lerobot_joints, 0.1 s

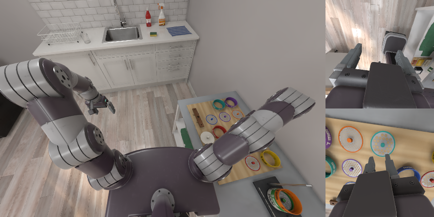R joints 60 51 10 84 -2 20 5, 318 -644 94, 12 -23 -97, -90 -45 -1, 30. L joints 23 17 11 110 0 41 -23, 390 330 232, 0 0 -100, 0 -100 0, 94. Torso joints 759. Base. Camera 12 -6 802, 55 -3 -83, -6 -100 0
{"right_j1.pos": 60.3, "right_j2.pos": 50.9, "right_j3.pos": 9.6, "right_j4.pos": 84.0, "right_j5.pos": -1.5, "right_j6.pos": 20.3, "right_j7.pos": 4.7, "right_grip.pos": 32, "left_j1.pos": 23.4, "left_j2.pos": 17.3, "left_j3.pos": 11.4, "left_j4.pos": 110.1, "left_j5.pos": 0.0, "left_j6.pos": 41.2, "left_j7.pos": -23.4, "left_grip.pos": 100, "t1.pos": 759.0, "forward.pos": 0.0, "left.pos": 0.0, "turn_left.pos": 0.0}

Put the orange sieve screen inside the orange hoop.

{"right_j1.pos": 56.3, "right_j2.pos": 58.1, "right_j3.pos": 6.4, "right_j4.pos": 73.9, "right_j5.pos": 0.6, "right_j6.pos": 25.5, "right_j7.pos": -0.3, "right_grip.pos": 32, "left_j1.pos": 23.4, "left_j2.pos": 17.3, "left_j3.pos": 11.4, "left_j4.pos": 110.1, "left_j5.pos": 0.0, "left_j6.pos": 41.2, "left_j7.pos": -23.3, "left_grip.pos": 100, "t1.pos": 758.9, "forward.pos": 0.0, "left.pos": 0.0, "turn_left.pos": 0.0}
